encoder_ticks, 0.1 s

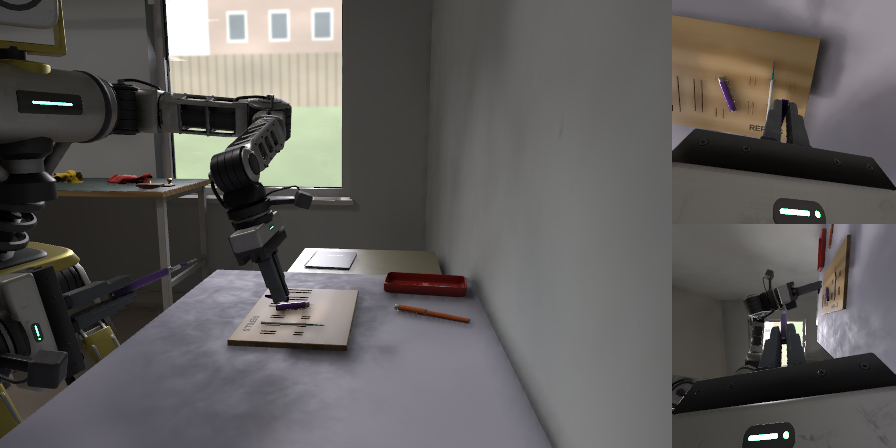R joints -6 37 0 101 -48 71 -10, 377 -179 154, 22 97 10, 20 6 -98, 8. L joints 86 24 -105 102 -114 80 91, 455 82 77, 27 13 -95, 14 -99 -9, 8. Torso joints 363. Base. Camera 780 -617 334, -31 93 -19, 95 31 0
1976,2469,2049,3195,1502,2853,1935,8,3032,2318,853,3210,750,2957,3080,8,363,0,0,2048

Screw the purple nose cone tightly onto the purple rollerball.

1976,2469,2049,3195,1502,2853,1935,0,3060,2355,858,3248,778,2915,2875,0,363,0,0,2048
